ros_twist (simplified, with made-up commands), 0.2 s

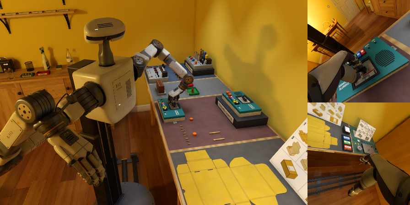R 326 -502 422, 0 0 -100, 100 0 0, 96, tips 15 -12 123, 21 106 124, 4 106 125, -13 107 122, -28 104 102. L 175 540 66, -1 -2 -100, 85 52 -2, 7, tips 15 -35 124, 24 -58 125, 6 -57 125, -10 -43 56, -22 -42 50. Base. Camera 731 -831 891, -41 78 -48, 90 44 -5

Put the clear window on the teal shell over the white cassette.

right_twist: {linear: {x: 0.000, y: 0.000, z: 0.000}, angular: {x: 0.00, y: 0.00, z: 0.00}}
right_gripper: {position: 0.096}
right_thumb: {thumb_x: 0.000, thumb_y: 0.000, thumb_z: 0.000}
right_index: {index_x: 0.000, index_y: 0.000, index_z: 0.000}
right_middle: {middle_x: 0.000, middle_y: 0.000, middle_z: 0.000}
right_ring: {ring_x: 0.000, ring_y: 0.000, ring_z: 0.000}
right_little: {little_x: 0.000, little_y: 0.000, little_z: 0.000}
left_twist: {linear: {x: 0.000, y: 0.000, z: 0.000}, angular: {x: 0.00, y: 0.00, z: 0.00}}
left_gripper: {position: 0.012}
left_thumb: {thumb_x: -0.006, thumb_y: 0.073, thumb_z: 0.021}
left_index: {index_x: 0.004, index_y: -0.038, index_z: 0.009}
left_middle: {middle_x: 0.001, middle_y: -0.041, middle_z: 0.014}
left_ring: {ring_x: 0.000, ring_y: 0.000, ring_z: 0.000}
left_little: {little_x: 0.000, little_y: 0.000, little_z: 0.000}
cmd_vel: {linear: {x: 0.000, y: 0.000}, angular: {z: 0.00}}
